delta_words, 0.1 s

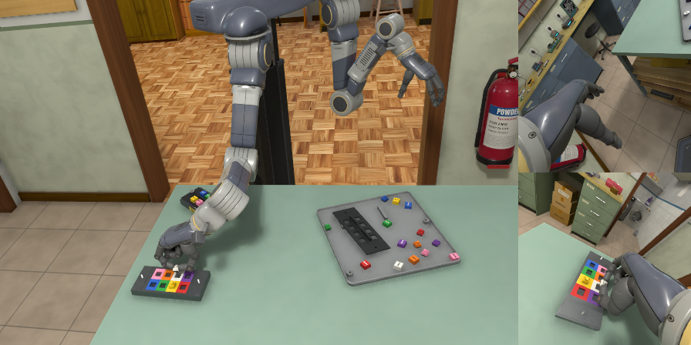R -286 739 734, -19 98 -11, -96 -16 25, 3, tips 17 33 107, 19 57 108, 7 45 62, -10 42 56, -22 42 51. L 419 637 1274, 0 100 0, -73 0 69, 96, tips 15 12 123, 21 -106 124, 4 -106 125, -13 -107 122, -28 -104 102. Base. Camera 775, -7 55 83, 99 12 0

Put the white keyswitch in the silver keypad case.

R right 0 cw 1 close 3t501505497i501494497m500500500r499500501l501500500 L right 0 tipaway 0 B500500500
